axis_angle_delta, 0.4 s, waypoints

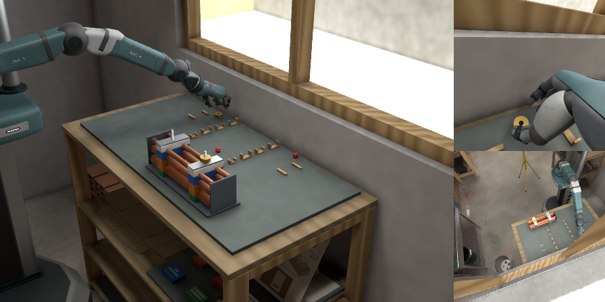R 151 815 65, -38 36 -85, 69 72 0, 26, tips 15 18 124, 16 76 125, 6 43 75. Base. Camera 1665 -190 853, -73 50 -47, 57 82 -1

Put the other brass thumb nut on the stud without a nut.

position: 0.0 0.4 -3.6; rotation: 0.88 0.48 0.00 0.5; gripper: 2.6; thumb: 0.0 0.0 0.0; index: 0.0 0.0 0.0; middle: 0.0 0.0 0.0
base: 0.0 0.0 0.0
